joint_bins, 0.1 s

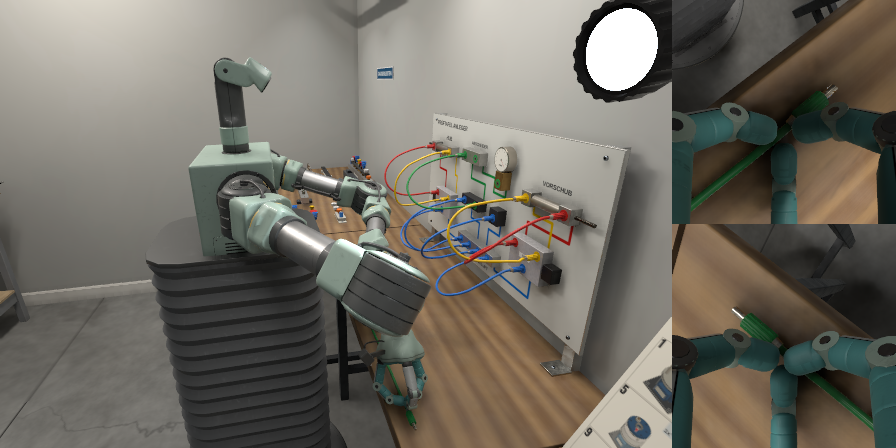R joints 88 63 -124 133 93 -113 25, 314 -411 8, 0 -47 -88, 0 88 -47, 5, tips 0 -12 130, 8 4 129, -9 5 129. L joints 74 -11 -104 95 134 -137 70, 319 -43 8, 1 47 -88, 3 88 47, 13, tips 0 15 132, 12 -7 132, -12 -7 132. Torso joints 399. Base. Camera 95 -955 610, 16 92 -35, 98 -18 -4

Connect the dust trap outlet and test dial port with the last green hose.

127 128 128 128 127 128 128 28 128 128 128 128 128 128 128 128 128 127 128 128 127 128 128 128 27 128 128 128 128 128 128 128 128 128 128 128 128 128
